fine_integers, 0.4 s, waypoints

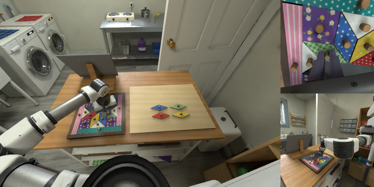R 664 54 850, 8 3 -100, -18 98 2, 11. Base. Camera 246 -22 1435, 65 -19 -74, -28 -96 0
66380,5365,85031,-2784,30477,358,1145,0,0,0

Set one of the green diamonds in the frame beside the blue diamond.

66349,5401,84916,-2741,30531,271,2642,0,3,0
